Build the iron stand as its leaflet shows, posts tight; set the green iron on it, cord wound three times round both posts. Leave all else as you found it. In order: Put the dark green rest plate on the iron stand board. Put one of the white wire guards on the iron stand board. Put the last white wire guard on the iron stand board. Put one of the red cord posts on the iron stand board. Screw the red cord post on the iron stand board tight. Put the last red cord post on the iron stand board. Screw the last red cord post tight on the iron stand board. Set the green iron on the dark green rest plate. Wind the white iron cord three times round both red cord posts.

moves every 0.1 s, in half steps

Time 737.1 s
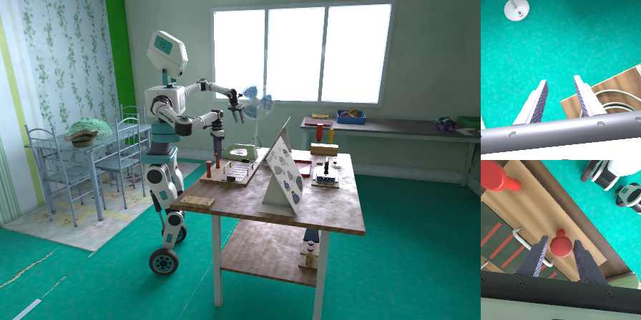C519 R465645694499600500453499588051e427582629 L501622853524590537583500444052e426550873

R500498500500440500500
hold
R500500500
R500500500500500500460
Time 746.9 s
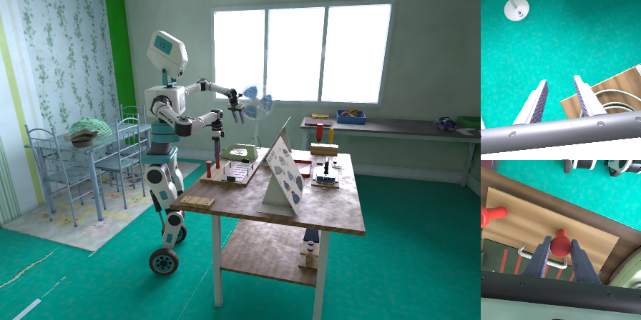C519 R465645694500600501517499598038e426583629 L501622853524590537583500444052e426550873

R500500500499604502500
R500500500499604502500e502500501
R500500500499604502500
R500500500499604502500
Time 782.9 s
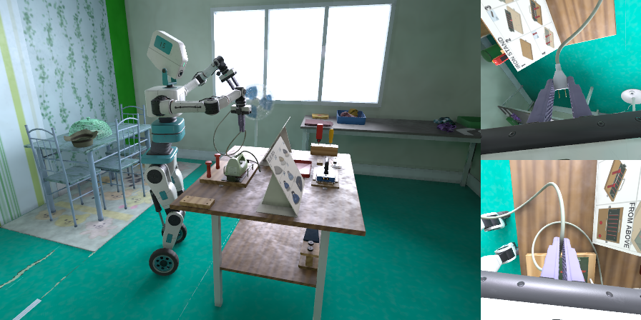C519 R502613746506599512590500456007e459563678 L499560826555583507423547543026e421539872

R452378495516520492500 L497490529503496497500
R445374486519528491500 L498490532505496498500
R439370481522532490500 L497488533504496500500e484494506
R436368477521536485500 L497488533503496499500
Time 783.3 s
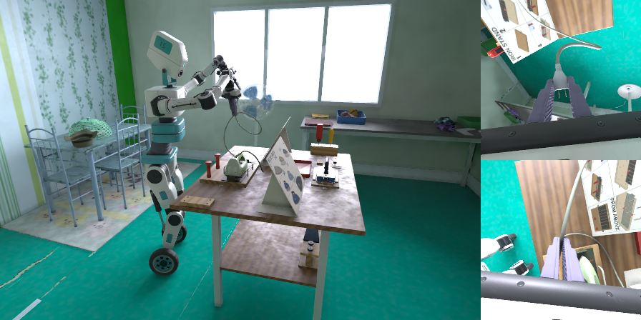C519 R490585743519595524578500438007e455554664 L499557833556582511423547542026e418539874

R432368476520536484500 L495488533503496499500
R432372476520532484500 L494488534503494499500
R435376473517526485500e458430465 L497488533503494497500
R437380474512518492500e452418475 L498490532505496498500
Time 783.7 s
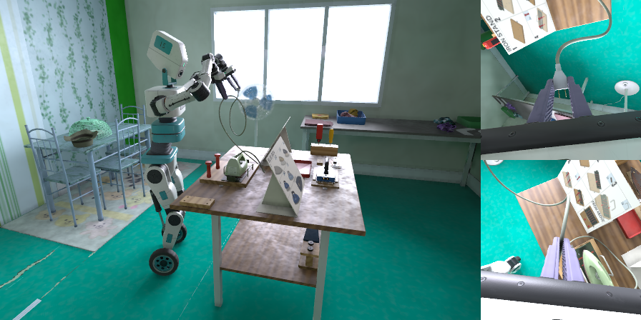C519 R475557737537588530562500422007e446540655 L498555840557581515422547541026e416540876

R440380477507510499500e446414484 L497492529504496500500
R444380479503500508500e441412495 L497492529503496499500
R445378477504492517500e436412503 L497492527503496499500
R445384477504488521500e438422509 L498492525
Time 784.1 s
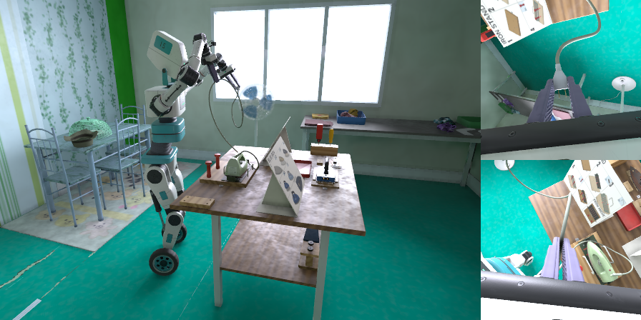C519 R462530732529590533563508423007e434521653 L497553846557581518421547539026e414540877

R447398478507488520500e444436514 L499492523503498499500
R450430479504490521500e457456510 L498492521504498500500
R452468480501492522500e472476504 L497494518503496499500
R451516482496494524500e491500490 L498494514
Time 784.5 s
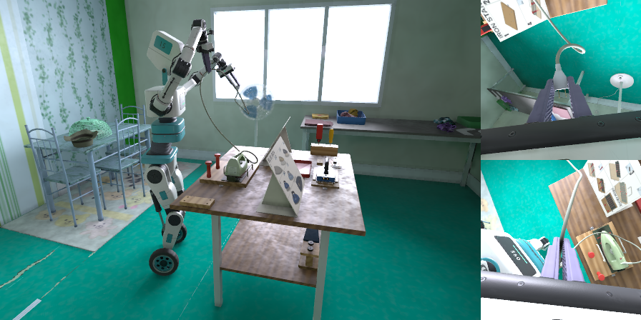C519 R451518728511592537566521428007e424510655 L497552851557580520420547539026e412540877

R451558484490494524500e505518478 L499496513502498501500
R452596484485492526500e514532471 L500496511
R454620485483492525500 L500496511503498499500
R458634487484492523500 L501498509
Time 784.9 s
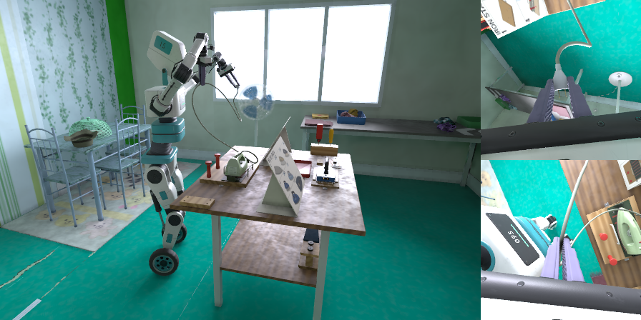C519 R441541724492596526566525429007e426517649 L497551853556580521420546538026e412541878

R461640484484494522500 L500498506
R470634479490494520500e514554462 L500498506
R480624474495496517500e506556459
R488620471496500514500e503558462
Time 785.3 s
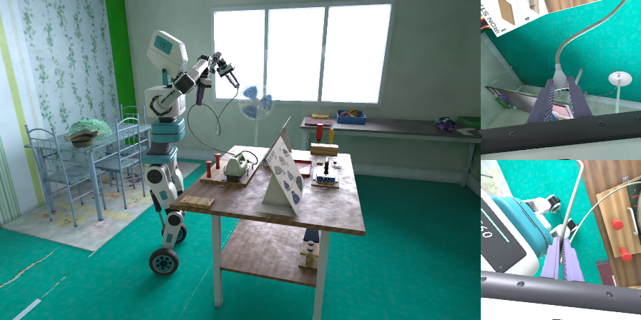C519 R435571719478596519564529429006e429529640 L497551854556580521420546538026e411541878

R493620471494502510500e500558463
R497620471492506508500e499554471
R500622470491510507500
R501620466491512505500
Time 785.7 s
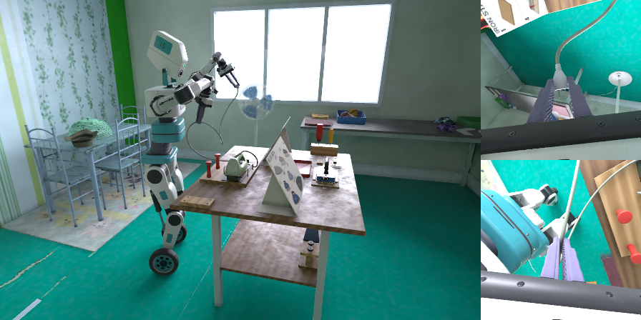C519 R434595714473595515559529425006e429542633 L497551854556580521420546538026e412541878

R502616464492512503500
R503608462497512503500
R503598458503510503500
R500580452510508502500
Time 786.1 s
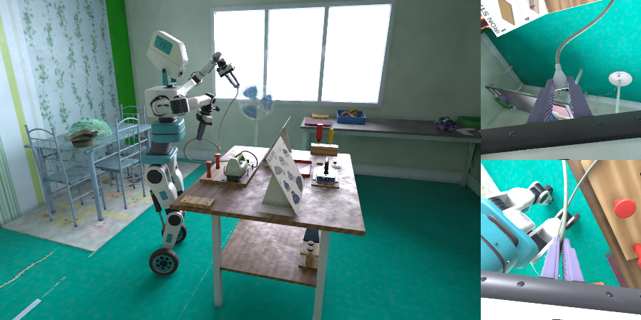C519 R435621704470594517551531419006e424555626 L497551854556580521420546538026e411541878

R500564448517508501500
R498552436526512494500
R497542425534514486500
R493532414534518475500
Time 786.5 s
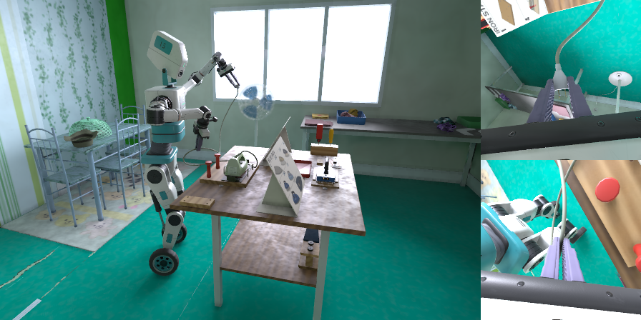C519 R434632689480589541546545424006e396565614 L497551854556580521420546538026e412541878

R494526411529522467500
R495520409521520461500
R496510405509518458500
R499504404497512455500
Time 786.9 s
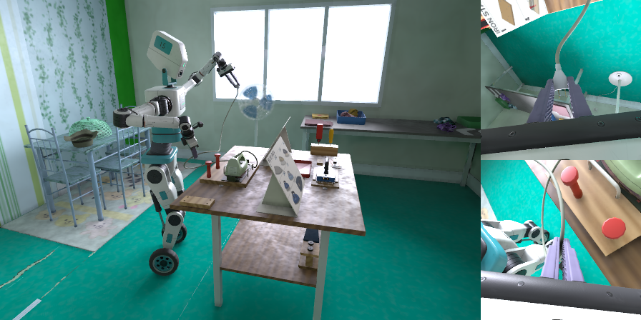C519 R433636669514584553548541422006e355569618 L497551854556580521420546538026e411541878

R502502403484502450500
R501500405476492449500
R502500412470484453500e431532556
R503500425473482465500
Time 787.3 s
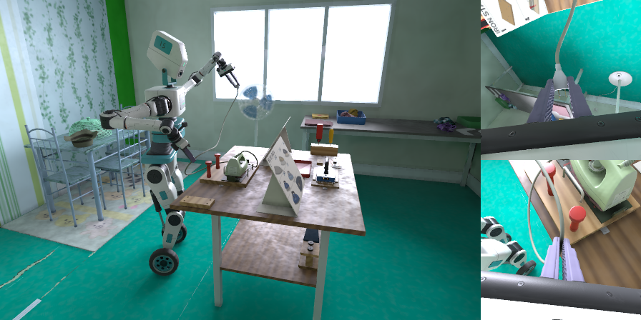C519 R434636649541582540563506423006e333574631 L496551854556580521420546538026e411541878

R504500445486486481500
R501500466499492493500
R502500486501496498500
hold
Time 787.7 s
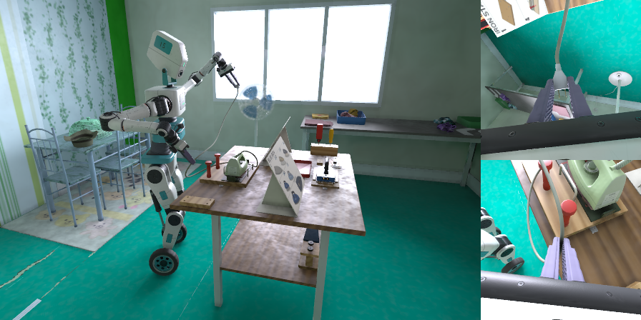C519 R434636643544580541568501426006e332576633 L497551854556580521420546538026e411541878

R500500500
hold
hold
R512500481501498498500 L520494478499500497500
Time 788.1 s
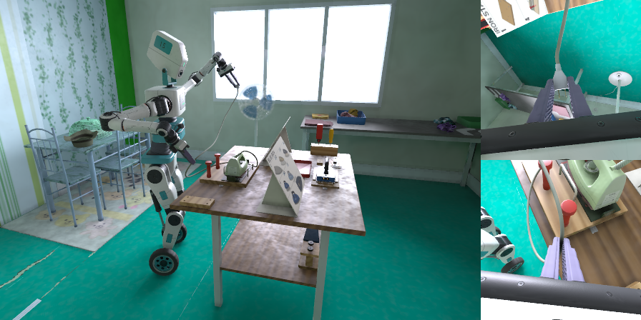C519 R434636643544580540567500426006e332576633 L497551854556580521420546538026e411541878

R530500460 L545490454495502496500
R550502437500496500500e559508458 L571486428492504494500
R564502420500492500500 L587482411488506493500
R566500421498490499500 L585482410488506493500
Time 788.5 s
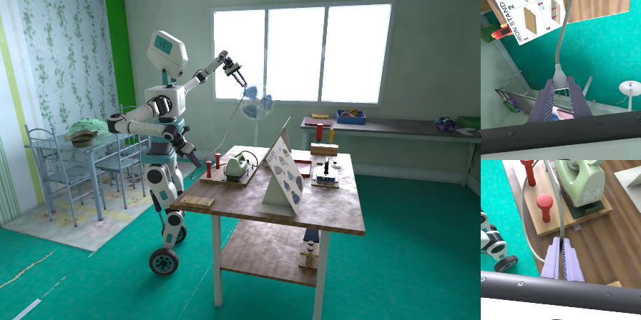C519 R446636628542579544571501430006e344577624 L513547837560579513423552537026e422536870

R559500432497492501500 L574484423490504494500
R542504457496490500500 L545494454
R526512480496488500500 L520506484498502499500
R516528498491486505500 L507524509501502503500
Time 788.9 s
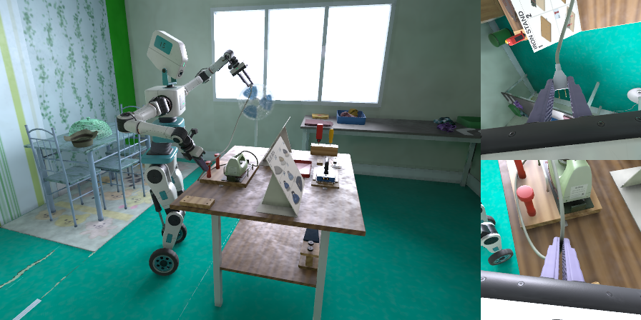C519 R454637620538580546577500436006e359574617 L522547828561579509424554536026e430533862

R514542508488482508500 L503540519502502505500
R512552514485482511500e544492488 L505554524503500508500
R510552517480482511500e541494491 L505562530504500512500
R511540526480482511500 L507562540504500512500
